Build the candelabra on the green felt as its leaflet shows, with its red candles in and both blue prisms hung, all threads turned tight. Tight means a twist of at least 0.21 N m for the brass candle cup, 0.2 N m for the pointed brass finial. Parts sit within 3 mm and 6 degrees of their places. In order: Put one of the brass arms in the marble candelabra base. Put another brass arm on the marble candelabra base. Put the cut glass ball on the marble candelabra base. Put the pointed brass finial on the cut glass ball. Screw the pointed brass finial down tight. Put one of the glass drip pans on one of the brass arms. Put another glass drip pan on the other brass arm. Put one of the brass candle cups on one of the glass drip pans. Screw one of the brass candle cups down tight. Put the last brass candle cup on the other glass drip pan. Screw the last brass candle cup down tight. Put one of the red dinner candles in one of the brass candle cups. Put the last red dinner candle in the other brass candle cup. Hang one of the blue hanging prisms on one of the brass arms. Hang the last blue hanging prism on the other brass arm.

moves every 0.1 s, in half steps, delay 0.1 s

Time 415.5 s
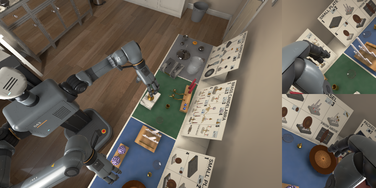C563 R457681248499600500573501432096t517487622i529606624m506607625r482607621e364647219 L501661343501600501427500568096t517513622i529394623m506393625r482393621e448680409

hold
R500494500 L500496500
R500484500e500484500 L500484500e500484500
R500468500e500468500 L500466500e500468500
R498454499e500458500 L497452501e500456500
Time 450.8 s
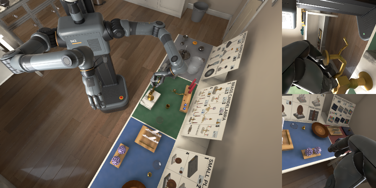C563 R442657327499600501522501402096t517487622i529606623m506607625r482607621e349623356 L521707374466575443583497445002t517464624i524446625m506445625r486457556e525663466

L501500503
L500502504
L502502505
L501502503
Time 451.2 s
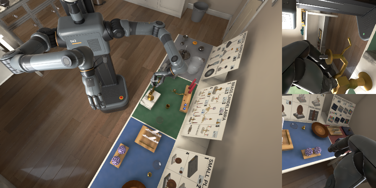C563 R442657327499600501521501402096t517487622i529606623m506607625r482607621e349623356 L522707375465575443583497445002t517464624i524446625m506446625r486457556e525663466

hold
Li499510497
hold
hold
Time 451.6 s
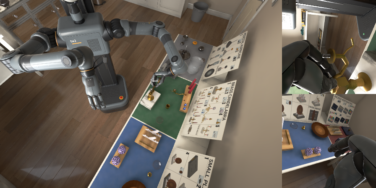C563 R442657327499600501521501402096t517487622i529606623m506607625r482607621e349623356 L522708375465575443583497445002t517464624i524445625m506446625r486457556e525663467

hold
hold
L499498502
hold
L499500502
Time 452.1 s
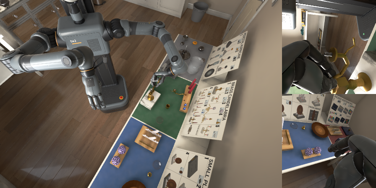C563 R442657327499600501521501402096t517487622i529606623m506607625r482607621e349623356 L522708375465575443583497445002t517464624i524445626m506446625r486457556e525663467

hold
hold
R509510504500498500500 L500498500
R521524507499494497500
R534538512499490497500
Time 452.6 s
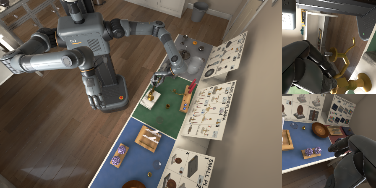C563 R443658327499600501522501402096t517487622i529606623m506607625r482607621e349623356 L522708375465575443583497445002t517464624i524445626m506446625r486457556e525663467

R543550516499488497500
R555562519497486497500
R565572521498484495500
R569576523498482495500
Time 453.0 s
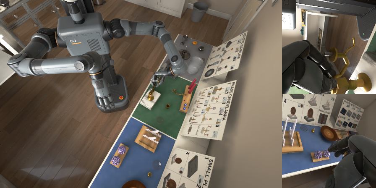C563 R452668331502600500531499405096t517487622i529606623m506607625r482607621e355627355 L522708375465575443583497445002t517464624i524445626m506446625r486457556e525663467

R570578524498480495500
R570580525496480494500
R570578525497482492500
R570578524497482492500
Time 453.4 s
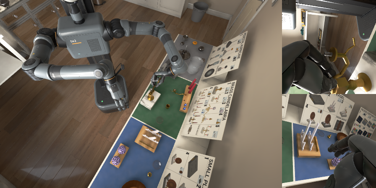C563 R468685336505600499544497410096t517487622i529606623m506607625r482607621e365636355 L522708375465575443583497445002t517464624i524445626m506446625r486457556e525663467

R571578522496480494500
R569580523498480495500
R570578524499482493500
R569576523496482494500
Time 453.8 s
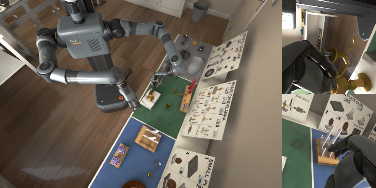C563 R484702341509600498556493418096t517487622i529606623m506607625r482607621e376645357 L522708375465575443583497445002t517464624i524445626m506446625r486457556e525663467

R564572523496482494500
R555562519496486494500
R544550514498488495500
R531538509500490496500
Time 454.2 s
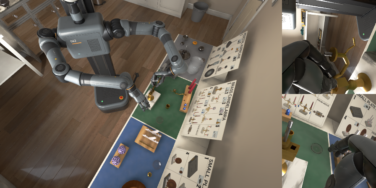C563 R498718347513599498566490426096t517487622i529606623m506607625r482607621e387654364 L522708375465575443583497445002t517464624i524445626m506446625r486457556e525663467

R522524505499494497500e517508516
R511512500499498497500e516496509
Re506496502
hold
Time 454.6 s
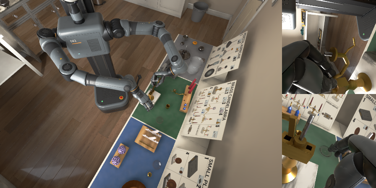C563 R503724348515599498570488429096t517487622i529606623m506607625r482607621e392657367 L522708375465575443583497445002t517464624i524445626m506446625r486457556e525663467

R498498499
hold
hold
L500498500503500499500
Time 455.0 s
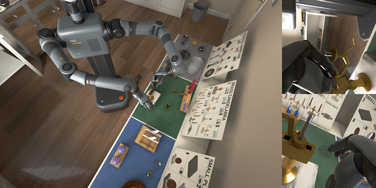C563 R503724348515599498569488429096t517487622i529606623m506607625r482607621e392657367 L522708375465575443583497445002t517464624i524445626m506446625r486457556e525663467

L500498500503500497500t501483494i499511495
L500498500506502496500
L500500500511502496500
L503498499511504496500
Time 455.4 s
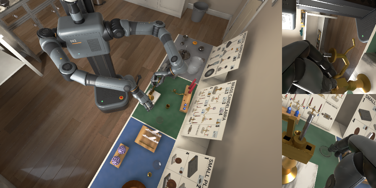C563 R503724348515599498569488429096t517487622i529606623m506607625r482607621e392657367 L522708375466577446583497444002t516464623i524446625m506446625r486457556e525662466

L500498500511504494500
L499498497511502494500
L499498497511502496500
L501498498508502497500
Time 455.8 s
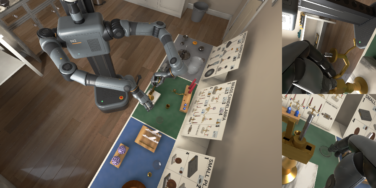C563 R503724348515599498569488429096t517487622i529606623m506607625r482607621e392657367 L522708375468583454582499442002t516464623i524446625m506446625r486457556e526661462

L501498498505502498500
hold
hold
L497500501
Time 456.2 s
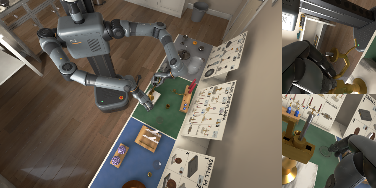C563 R503724348515599498569488429096t517487622i529606623m506607625r482607621e392657367 L522707375469585457581500442002t516464623i524446625m506446625r486457556e526660460

hold
hold
hold
L500500500502498501500
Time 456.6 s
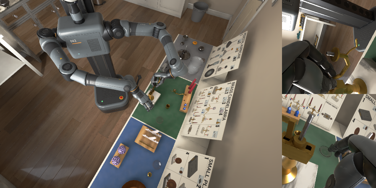C563 R503724348515599498569488429096t517487622i529606623m506607625r482607621e392657367 L522708375469585457581500442002t516464623i524446625m506446625r486457556e526661460

L500500500503498499500
L501502498503498499500t502487495i500506498m500508496
L501502498504496500500
Lm500504498
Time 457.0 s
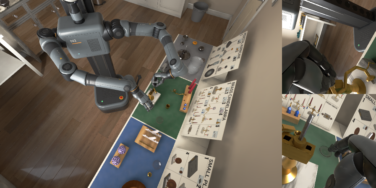C563 R503724348515599498569488429096t517487622i529606623m506607625r482607621e392657367 L523708375470585458582501443000t516459622i524449624m506451622r486457556e526661460

hold
hold
hold
B500500500
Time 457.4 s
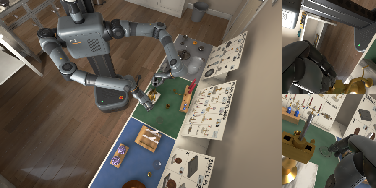C563 R503724348515599498569488429096t517487622i529606623m506607625r482607621e392657367 L523708375470586458583502444000t516459622i524449624m506451622r486457556e526661460

Lt502489497m500503499
Lt501498499i500502499m500499500r500499498
Lt501501500i500500501m500498501r500499500
R496490498 L502492505i500501500r500501502
R490476498 L507482509i500501500m500500501r500502504
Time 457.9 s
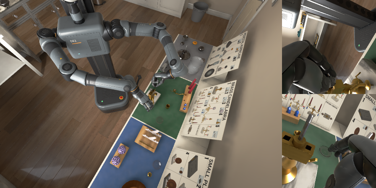C563 R503724348515599498569488429096t517487622i529606623m506607625r482607621e392657367 L523708375470586458583502444000t516460622i524449624m506450623r486456555e526661460

R485456496 L511470515t500499500r500502504
R479442493 L514462519r500501503
R473430491 L512466518t501497500i500502499
R469422491 L510474513t501491497i500505497m500503498
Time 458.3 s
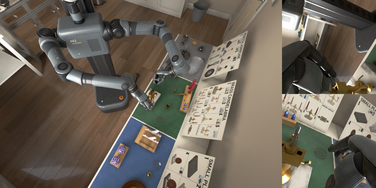C563 R500716347515599498569488429096t517487622i529606623m506607625r482607621e388652364 L525702378470586458583502444000t516461623i524449625m506449624r487459560e527657462

R452432490501502503500 L506484507t502486495i499508497m500505497r500499499
R429452489501506503500 Lt501495498i500503499m500502499r500499497
R410470487503508503500 Lt501500500i500502500m500499501
R398480489503508503500 Li500501500r500500499
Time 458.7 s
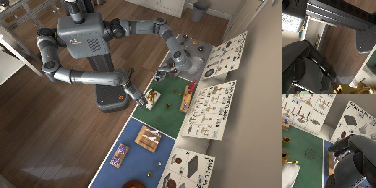C563 R489701345515599498568488428096t517487622i529606623m506607625r482607621e377643358 L526698380470586458583502444000t516459622i524449624m506450623r487458559e526655463

R394486489502510505500e409482478 Lr500501502
R394486489502510505500e409488485
R394486489504510506500 Li500502499r500501502
R394488489504510506500
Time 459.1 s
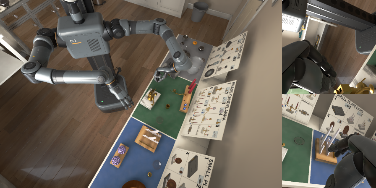C563 R467697342513599497563490423096t517487622i529606623m506607625r482607621e357639353 L526698380470586458583502444000t517461623i524449625m506449624r487459559e526655463

R394488489502510505500 Lr500500501
R394486489502510505500
R394486489502510505500
R394488489502510505500
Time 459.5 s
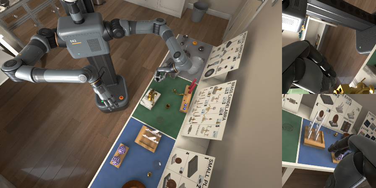C563 R444694340510600498557493418096t517487622i529606623m506607625r482607621e336635354 L526698380470586458583502444000t517461623i524449625m506449624r487459561e526655463

R394488489504510506500
R394486489504510506500
R394486489502510505500
R394486489502510505500
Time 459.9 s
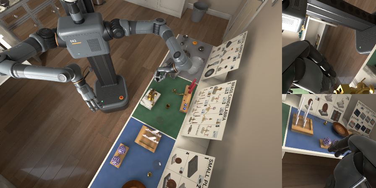C563 R420691337506600499551496414096t517487622i529606623m506607625r482607621e316632361 L526698380470586458583502444000t517461623i524449625m506449624r487459561e526655463

R394486489502510505500
R394488487502510505500
R396488488503508503500
R400486490503508503500
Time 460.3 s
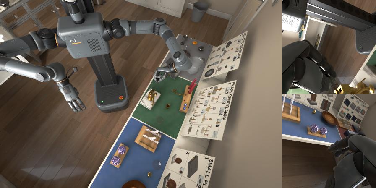C563 R397688335503600499545498411096t517487622i529606623m506607625r482607621e298629375 L526698380470586458583502444000t517461623i524449625m506449624r487459561e526655463

R413488491503508503500
R427490493502508505500
R447492492
R463496495501504503500
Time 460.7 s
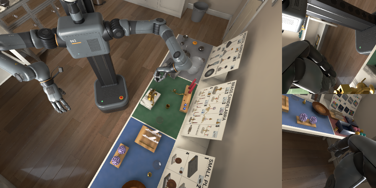C563 R378685333501600500540500408096t517487622i529606623m506607625r482607621e287627391 L526698380470586458583502444000t517461623i524449625m506449624r487459561e526655463

R477498497
hold
hold
hold
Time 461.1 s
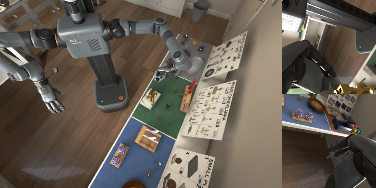C563 R373685333500600501538501407096t517487622i529606623m506607625r482607621e285627396 L526698380470586458583502444000t517461623i524449625m506449624r487459561e526655463

hold
hold
R500494500e502490501 L500492500e500486500
R500480500e502476501 L500480500e500472500
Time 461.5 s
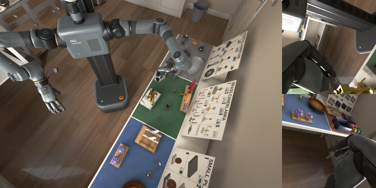C563 R373685332499600501538501407096t517487622i529606623m506607625r482607621e285627396 L526698380470586458583502444000t517461623i524449625m506449624r487459561e526655463

R500462500e499466502 L499464502e500464500
R499452502e499462502 L499452502e500460500
R499456502e499462502 L500454500e500462500
R498464499e500464500 L500462500e500464500
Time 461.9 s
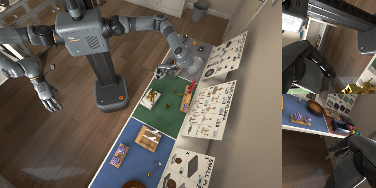C563 R373676333499600501538501407096t517487622i529606623m506607625r482607621e285620396 L526690380470586458583502444000t517461623i524449625m506449624r487459561e526648463

R501466498e500464500 L498466499e500466500
R501466498e500466500 L498466499e500466500
R500468500e500468500 L500468500e500468500
R499474502e498468499 L500474500e500470500
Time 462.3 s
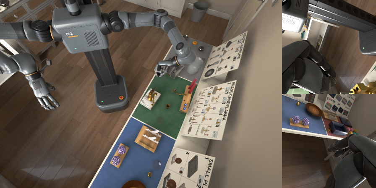C563 R373668332499600501538501407096t517487622i529606623m506607625r482607621e285612396 L526682380470586458583502444000t517461623i524449625m506449624r487459561e526640463

R499486502e499474497 L500486500e500478500
hold
hold
hold
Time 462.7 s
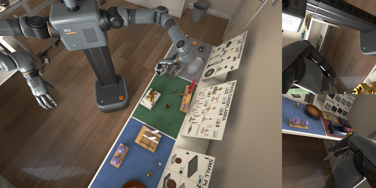C563 R373666333499600501538501407096t517487622i529606623m506607625r482607621e285607396 L526680380470586458583502444000t517461623i524449625m506449624r487459561e526635463

hold
hold
B505500508
B514500522
R504502495 L503502499 B524501540
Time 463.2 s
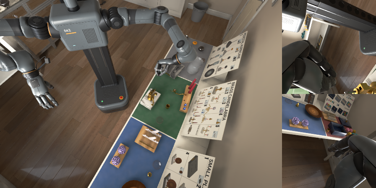C563 R373666332499600500538501408096t517487622i529606623m506607625r482607621e285607395 L526679380470586458583502444000t517461623i524449625m506449624r487459561e527636463

B533502556
B539503567
L505502498 B543503572
R504498502 L503500503 B544504573
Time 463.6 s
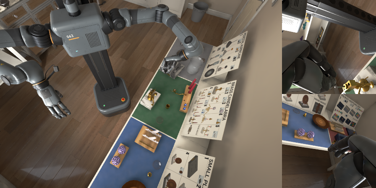C563 R395666317500600500551501414096t517487622i529606623m506607625r482607621e299608367 L540680386476586455590502456000t517461623i524449625m506449624r487459561e528635469

B542503569
B538503560
B531502548
R497498503 L497498501 B522502535
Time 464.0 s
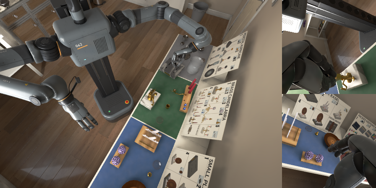C563 R430666302499600501567501426096t517487622i529606623m506607625r482607621e325608331 L557680400486586451597502475000t517461623i524449625m506449624r487459561e529635478

R494498504 L496496500 B511501517
R489496504 L494496499
L493496501
hold
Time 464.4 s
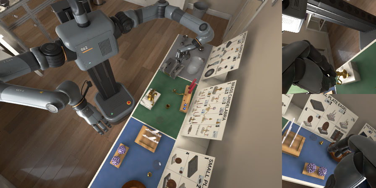C563 R442666299499600500572501431096t517487622i529606623m506607625r482607621e335608321 L563680405489586450598502482000t517461623i524449625m506449624r487459561e528636481

hold
R505502498
hold
hold
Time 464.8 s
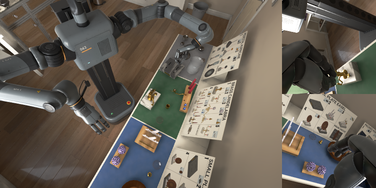C563 R441666299499600500572501431096t517487622i529606623m506607625r482607621e335607322 L562680404489586450598502482000t517461623i524449625m506449624r487459561e529636481

hold
hold
R499500497 B500500500
R493502491 L500500500504496500500t501499500i500500499m500499500r500500501
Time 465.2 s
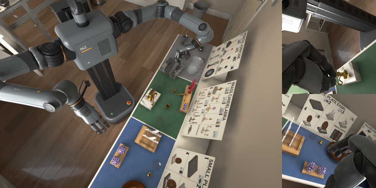C563 R441666299499600500572501431096t517487622i529606623m506607625r482607621e335608322 L562680404489586450598502482000t517461623i524449625m506449624r487459561e529636481

R485502480500498500500 L500500500506492501500t500504501i501494501m500494501r500501503
R473502467500496500500 L498498499511486500500t500508501i501490501m500489501r500501505
R464506456500494500500 L497498497515482500500t500508500i501489500m500489500r500501505
R459506450500494500500 L497498497518478499500t500506500m500493500r500500503
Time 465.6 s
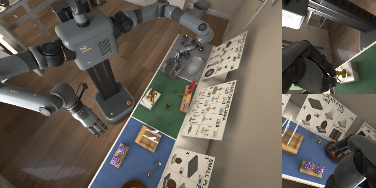C563 R438666295499600500573501432096t517487622i529606623m506607625r482607621e332608324 L562680404492588454599503488003t517464623i524444625m506444625r487460564e528634481

R456506444500494500500 L497498497522474499500
R461504449501494498500 L499498497524472499500i500499500
R466506457501494498500 L499498497523472501500e499468497
R475504467500496500500 L499498497523472501500
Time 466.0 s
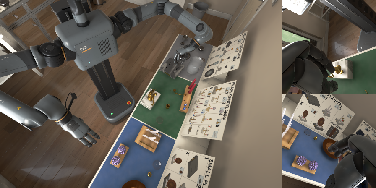C563 R429668284499600501576501435096t517487622i529606623m506607625r482607621e328607329 L562680404500595468600503507016t517469623i525437624m506437625r487460567e528629481

R483502478 L499498497522472499500
R492500488 L500500496522472499500
R497500497 L500500496524472499500
L498498495524472499500
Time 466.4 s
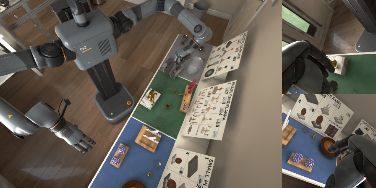C563 R425668278499600501578501437096t517487622i529606623m506607625r482607621e327607330 L562680404505599485596499529016t517470623i525437624m506437625r487460567e528623480

L497498492524472499500
L497500488524470499500
L496500485522470499500
R500500500 L491500481522472499500
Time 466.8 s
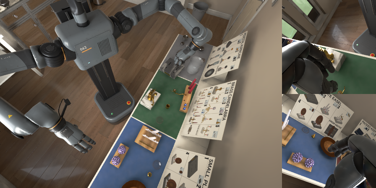C563 R425668278499600501578501437096t517487622i529606623m506607625r482607621e327607330 L561679403506600505587492549016t517470623i525437624m506437625r487460567e529621478

L490500478524472499500
L489500476524472499500
R500500500500498500500 L489502474524472499500
L491502476522472499500
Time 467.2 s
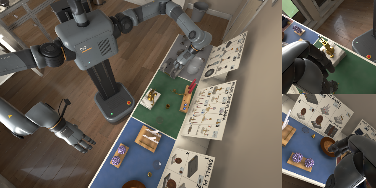C563 R425668278499600501578501437096t517487622i529606623m506607625r482607621e327607330 L559680399503597524575482564016t517470623i525437624m506437625r487460567e532626475

L491500476522472499500
L489500476524472499500
L489500476524472499500
L491500476522472499500
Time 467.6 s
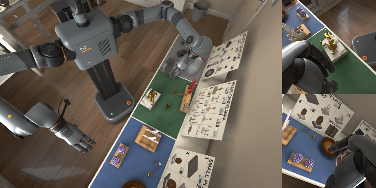C563 R425668279499600501578501438096t517487622i529606623m506607625r482607621e327607330 L557680395496591541559469574016t517470623i525437624m506437625r487460567e535631468

L491502476522472499500
L490502478524470499500
L490502478524470499500
L491502476522472499500
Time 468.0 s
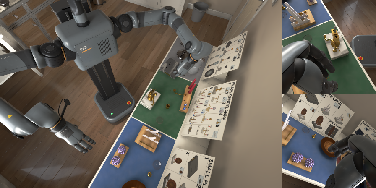C563 R425668278499600501578501438096t517487622i529606623m506607625r482607621e327607330 L554680390486582555542455579016t517470623i525437624m506437625r487460567e538635461

L491502476522472499500
L492502479524472499500
L492502479524472499500e507498468
L490502478524472499500e506488470
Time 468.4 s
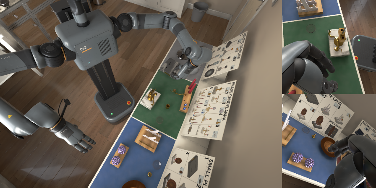C563 R425668278499600501578501438096t517487622i529606623m506607625r482607621e327607330 L552680386472572564525441577016t517470623i525437624m506437625r487460567e540638454

L490500478522472499500e505496467
L492502479522472499500e504490469
L491504481524472499500e504486469
L491502481524472499500e503484473
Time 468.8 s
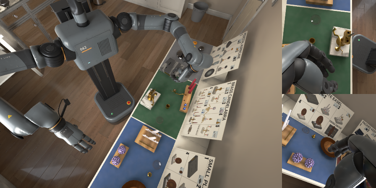C563 R425668278499600501578501438096t517487622i529606623m506607625r482607621e327607330 L550680381458560568509428569016t517470623i525437624m506437625r487460567e541636447

L491502481522472499500e503488473
L490508478522472499500e501494472
L490518478524472499500e500496470
L490530478524472499500e499498471
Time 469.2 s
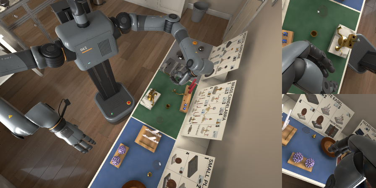C563 R425668278499600501578501438096t517487622i529606623m506607625r482607621e327608330 L547681377443547567495417555016t517470623i525437624m506437625r487460567e542634440

L490540478522472499500
L489550476522472499500
L487558475522470499500
L486562477524470499500
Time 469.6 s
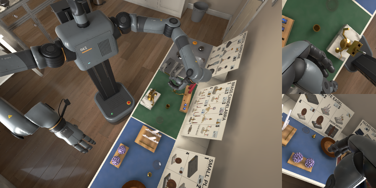C563 R425668278499600501578501438096t517487622i529606623m506607625r482607621e327608330 L545689371429536561485408537016t517470623i525437624m506437625r487460567e541636433

L488562477524472499500
L486564477522472499500
L486562477522472499500
L486562477522472499500
